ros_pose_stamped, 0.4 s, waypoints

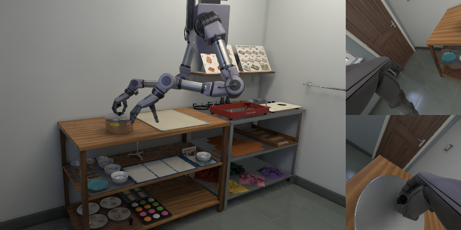R 530 -218 132, 4 -1 -100, 96 29 3, 21, tips 15 31 123, 22 66 125, 5 66 125, -12 43 56, -28 40 51. L 353 346 232, 0 0 -100, -100 0 0, 96, tips 15 12 123, 26 -105 124, 5 -106 125, -16 -106 122, -40 -102 103. Base. Camera 338 1679 593, -9 -97 -24, -100 8 3
right_pose: {position: {x: 0.5295, y: -0.2182, z: 0.1316}, orientation: {x: 0.594, y: 0.804, z: 0.006, w: 0.017}}
right_gripper: {position: 0.0205}
right_thumb: {thumb_x: 0.0153, thumb_y: 0.0306, thumb_z: 0.1233}
right_index: {index_x: 0.0222, index_y: 0.0658, index_z: 0.1247}
right_middle: {middle_x: 0.0050, middle_y: 0.0664, middle_z: 0.1249}
right_ring: {ring_x: -0.0118, ring_y: 0.0432, ring_z: 0.0559}
right_little: {little_x: -0.0277, little_y: 0.0399, little_z: 0.0510}
left_pose: {position: {x: 0.3532, y: 0.3460, z: 0.2316}, orientation: {x: -0.707, y: 0.707, z: 0.000, w: 0.000}}
left_gripper: {position: 0.0960}
left_thumb: {thumb_x: 0.0150, thumb_y: 0.0120, thumb_z: 0.1231}
left_index: {index_x: 0.0259, index_y: -0.1054, index_z: 0.1244}
left_middle: {middle_x: 0.0050, middle_y: -0.1062, middle_z: 0.1253}
left_ring: {ring_x: -0.0161, ring_y: -0.1063, ring_z: 0.1217}
left_little: {little_x: -0.0397, little_y: -0.1020, little_z: 0.1032}
base: {forward: 0.0000, left: 0.0000, turn_left: 0.000}

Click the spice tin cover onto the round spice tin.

right_pose: {position: {x: 0.5296, y: -0.2182, z: 0.1156}, orientation: {x: 0.595, y: 0.804, z: 0.006, w: 0.018}}
right_gripper: {position: 0.0060}
right_thumb: {thumb_x: 0.0194, thumb_y: 0.0656, thumb_z: 0.1072}
right_index: {index_x: 0.0212, index_y: 0.0478, index_z: 0.1187}
right_middle: {middle_x: 0.0050, middle_y: 0.0471, middle_z: 0.1164}
right_ring: {ring_x: -0.0116, ring_y: 0.0425, ring_z: 0.0558}
right_little: {little_x: -0.0273, little_y: 0.0392, little_z: 0.0517}
left_pose: {position: {x: 0.3534, y: 0.3458, z: 0.2316}, orientation: {x: -0.707, y: 0.707, z: 0.000, w: 0.000}}
base: {forward: 0.0001, left: 0.0001, turn_left: 0.000}
